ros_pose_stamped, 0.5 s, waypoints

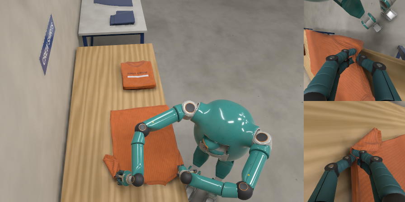R 580 -437 841, -11 -70 -71, -85 -31 43, 0, tips 0 -4 146, 12 2 146, -12 3 146. L 329 -126 834, -54 -33 -78, 55 56 -62, 0, tips 0 7 145, 12 -3 147, -12 -2 146. Base. Camera 1196 127 2375, -61 -34 -72, -52 86 3
right_pose: {position: {x: 0.5802, y: -0.4365, z: 0.8415}, orientation: {x: 0.796, y: -0.470, z: 0.141, w: 0.353}}
right_gripper: {position: 0.0000}
right_thumb: {thumb_x: 0.0000, thumb_y: -0.0041, thumb_z: 0.1456}
right_index: {index_x: 0.0115, index_y: 0.0017, index_z: 0.1463}
right_middle: {middle_x: -0.0115, middle_y: 0.0033, middle_z: 0.1465}
left_pose: {position: {x: 0.3291, y: -0.1262, z: 0.8341}, orientation: {x: -0.381, y: -0.863, z: 0.273, w: 0.190}}
left_gripper: {position: 0.0000}
left_thumb: {thumb_x: 0.0000, thumb_y: 0.0068, thumb_z: 0.1452}
left_index: {index_x: 0.0115, index_y: -0.0033, index_z: 0.1471}
left_middle: {middle_x: -0.0115, middle_y: -0.0019, middle_z: 0.1464}
base: {forward: 0.0000, left: 0.0000, turn_left: 0.000}

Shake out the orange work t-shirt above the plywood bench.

right_pose: {position: {x: 0.5819, y: -0.4354, z: 0.8451}, orientation: {x: 0.748, y: -0.492, z: 0.057, w: 0.443}}
right_thumb: {thumb_x: 0.0000, thumb_y: 0.0251, thumb_z: 0.1259}
right_index: {index_x: 0.0115, index_y: -0.0204, index_z: 0.1331}
right_middle: {middle_x: -0.0115, middle_y: -0.0203, middle_z: 0.1331}
left_pose: {position: {x: 0.3299, y: -0.1246, z: 0.8318}, orientation: {x: -0.383, y: -0.853, z: 0.303, w: 0.183}}
left_thumb: {thumb_x: 0.0000, thumb_y: -0.0215, thumb_z: 0.1267}
left_index: {index_x: 0.0115, index_y: 0.0202, index_z: 0.1331}
left_middle: {middle_x: -0.0115, middle_y: 0.0205, middle_z: 0.1330}
base: {forward: 0.0001, left: 0.0001, turn_left: 0.000}
